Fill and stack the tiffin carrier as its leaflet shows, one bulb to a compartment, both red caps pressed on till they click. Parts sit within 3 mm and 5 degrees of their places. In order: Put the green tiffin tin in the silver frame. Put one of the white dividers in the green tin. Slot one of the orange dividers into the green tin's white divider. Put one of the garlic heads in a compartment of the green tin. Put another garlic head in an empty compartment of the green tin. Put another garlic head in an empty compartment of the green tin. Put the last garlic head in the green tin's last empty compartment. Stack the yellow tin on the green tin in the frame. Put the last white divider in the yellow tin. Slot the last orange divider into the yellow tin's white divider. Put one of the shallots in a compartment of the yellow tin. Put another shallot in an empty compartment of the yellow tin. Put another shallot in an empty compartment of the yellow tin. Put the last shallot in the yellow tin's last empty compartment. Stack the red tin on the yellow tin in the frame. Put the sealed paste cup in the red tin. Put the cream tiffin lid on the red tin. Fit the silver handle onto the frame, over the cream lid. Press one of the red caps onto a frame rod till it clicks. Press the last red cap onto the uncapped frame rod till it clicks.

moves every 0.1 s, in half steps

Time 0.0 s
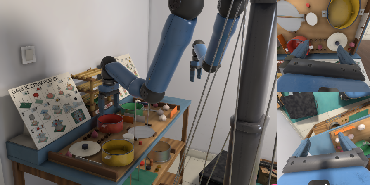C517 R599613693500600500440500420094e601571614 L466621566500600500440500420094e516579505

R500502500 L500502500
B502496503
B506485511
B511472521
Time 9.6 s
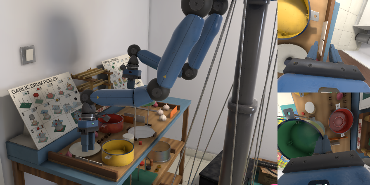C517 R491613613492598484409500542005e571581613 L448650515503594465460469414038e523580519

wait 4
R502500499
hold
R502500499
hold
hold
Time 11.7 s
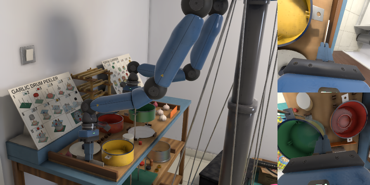C517 R491639613493599484409501542005e574582612 L448661515503594465460469414002e519579519

R500572500
R500570500
R500562500
R502550499
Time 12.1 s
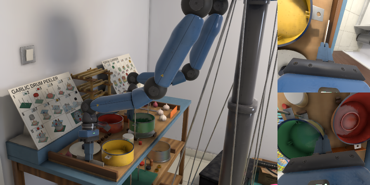C517 R491654613493599484409501542005e573582613 L448661515503594465460469414002e519579519

R502536499
R500522500
R500510500
hold
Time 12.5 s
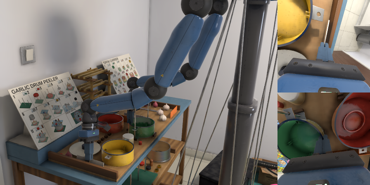C517 R491659613493599484409501542005e571581613 L449661515503594465460469414002e519579519

R503502501499498498500
hold
R500502500
R500504500500500500512
hold
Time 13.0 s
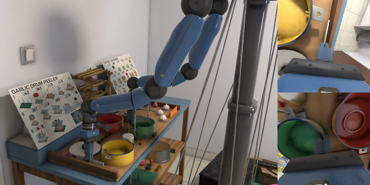C517 R491659613493599484409501542005e572581613 L449661515503594465460469414002e519579519

hold
hold
hold
hold
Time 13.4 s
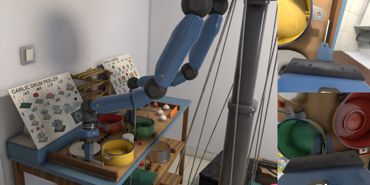C517 R491659613494599484409501541017e571581613 L449661514503594465460469414002e519579519

R500498500 L498500501
R500480500 L498484501
R500462500 L500466500
R501448504500494500500 L501462502500502500500
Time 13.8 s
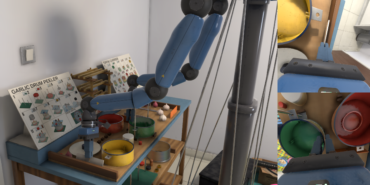C517 R491655613493599484409501542017e573582613 L448657515503594465460469414002e521579519

R505440514502486499500 L501462504499504498500
R512434531502472499500 L505458514499506496500
R518434548502456499500 L507450527500510493500
R528444561503446501500 L513442554499520488500
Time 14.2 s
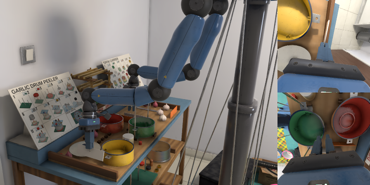C517 R494640619497599484402500521017e574582614 L449647518504593465454470416002e524580519

R537454572502442503500 L521438580501530484500
R550470580503442505500 L531448598504536485500
R558484581505444507500 L538462608507538485500
R566496581507446507500 L544478610508540487500
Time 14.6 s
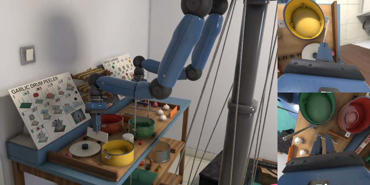C517 R504632636499599486402496478017e579583617 L456635538505594466431478431002e526580525

R568504582507446507500 L544488610509542489500
R569510579508446509500 L546496609508544490500
R568514577510444510500 L547500611509546492500
R565514574512444511500 L550504609509546492500
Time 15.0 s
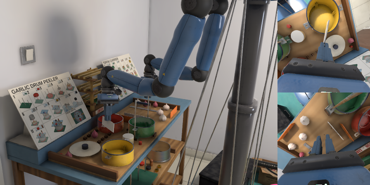C517 R519633653496600491420492440017e588585616 L466633562501595470411487456002e529580531

R563514571514444513500 L552506607510546493500
R561514567514444513500 L553510605510546493500
R557514565515446511500 L556512602508546494500
R550514558516454509500 L559512600508548494500
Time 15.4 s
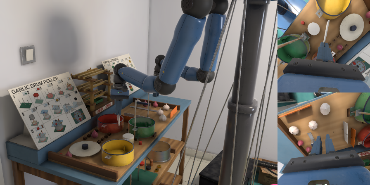C517 R532635668489599498453493412017e595585613 L478634586496597476401493490002e531579538

R541514549513464508500 L563514595508550494500
R532512539509474506500 L571518582505548494500
R525510529508482504500 L575520567503546493500
R518506519506488501500 L575522548503540493500
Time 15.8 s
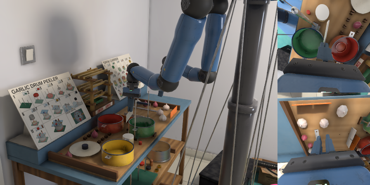C517 R539637677484599502472497404017e597586612 L491637602493598481402497522002e536578544

R510504510504492499500 L570524527502530496500
R503504505 L557522512501518497500
L544520504501508497500
R500502500 L529516500
